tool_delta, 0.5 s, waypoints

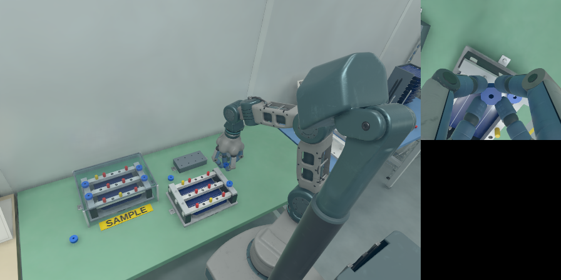R 143 781 782, 0 100 0, 27 0 -96, 21, tips 0 -19 157, 20 0 157, 0 21 157, -20 0 157. Base. Camera 921, 6 64 76, 100 -10 0

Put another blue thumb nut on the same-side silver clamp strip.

R487495538500500487485t500505498i491500496m500491496r509500496 B500500500
